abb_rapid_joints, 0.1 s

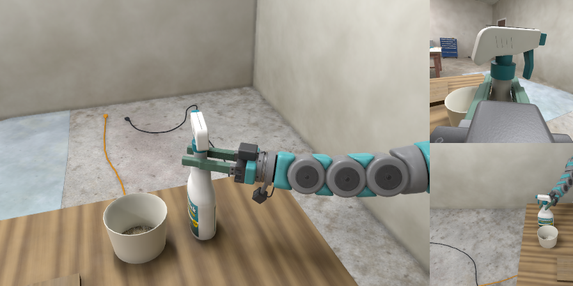R joints 3 -2 5 28 17 -6 -26, 668 -84 1019, 99 -13 5, -13 -99 -2, 31. Torso joints 202. Camera 570 597 1483, 6 -84 -53, -100 -7 0
MoveAbsJ [3.0,-2.3,5.4,27.6,17.2,-6.0,-26.3], vmax, fine, tool0;
g_MoveTo 30.6;
Set_torso [202.4];

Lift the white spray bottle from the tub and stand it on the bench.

MoveAbsJ [3.0,-2.3,5.5,27.6,17.1,-6.0,-26.4], vmax, fine, tool0;
g_MoveTo 42.3;
